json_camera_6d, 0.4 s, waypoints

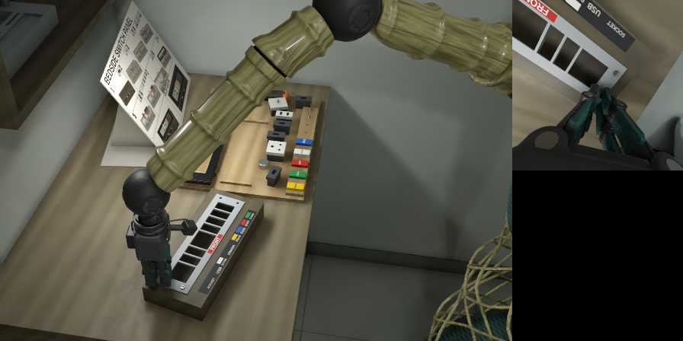R -200 216 1312, 0 77 64, -7 64 -76, 7. Base. Camera 1868, 0 -76 -65
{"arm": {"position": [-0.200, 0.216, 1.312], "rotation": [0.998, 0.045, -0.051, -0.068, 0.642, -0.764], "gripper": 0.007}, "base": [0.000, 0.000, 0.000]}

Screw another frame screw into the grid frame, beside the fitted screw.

{"arm": {"position": [-0.196, 0.214, 1.318], "rotation": [0.597, 0.528, -0.604, -0.802, 0.384, -0.457], "gripper": 0.000}, "base": [0.000, 0.000, 0.000]}
